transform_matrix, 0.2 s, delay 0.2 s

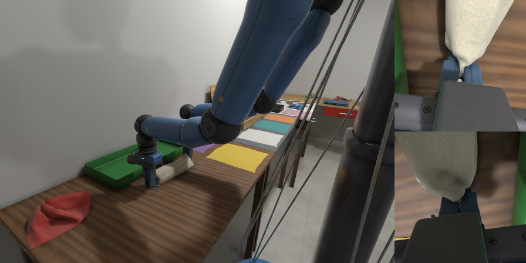R 502 -107 19, -4 0 -100, 100 0 -4, 7. L 499 143 19, -4 0 -100, -100 0 4, 9. Base. Camera -2 626 456, 50 -80 -32, -84 -54 4
right matrix: -0.003 0.999 -0.036 0.502 1.000 0.003 -0.003 -0.107 -0.003 -0.036 -0.999 0.019; gripper: 0.007
left matrix: -0.001 -0.999 -0.041 0.499 -1.000 0.001 -0.005 0.143 0.005 0.041 -0.999 0.019; gripper: 0.009
base: 0.000 0.000 0.000

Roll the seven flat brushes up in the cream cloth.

right matrix: -0.003 0.999 -0.037 0.502 1.000 0.003 -0.002 -0.107 -0.002 -0.037 -0.999 0.018; gripper: 0.006
left matrix: 0.000 -0.999 -0.041 0.500 -1.000 0.001 -0.004 0.143 0.004 0.041 -0.999 0.018; gripper: 0.008
